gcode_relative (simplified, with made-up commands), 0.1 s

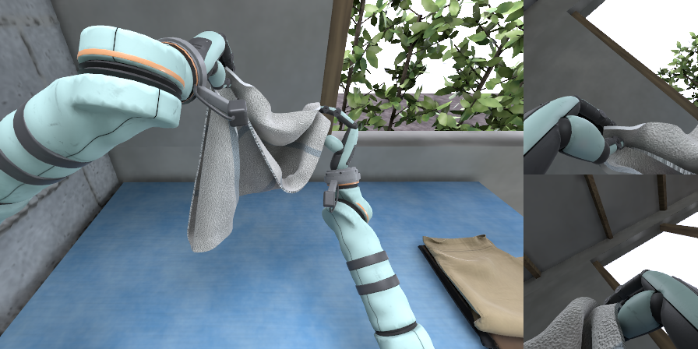R 615 -106 1227, 50 69 53, 22 -69 68, 0, tips 13 33 104, 18 44 104, 3 41 106. L 558 56 1298, 75 -15 -64, -63 12 -77, 0, tips 15 -37 103, 18 -48 105, 6 -48 104. Base. Head 0 26. Camera 155 0 1388, 84 0 -55, 0 -100 0

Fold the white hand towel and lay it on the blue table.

T1 G91 G1 X-0.5 Y0.8 Z5.8 A-2.3 B0.6 C-1.9 S0.0
T2 G91 G1 X0.5 Y2.8 Z-6.7 A0.0 B0.0 C-0.6 S0.0
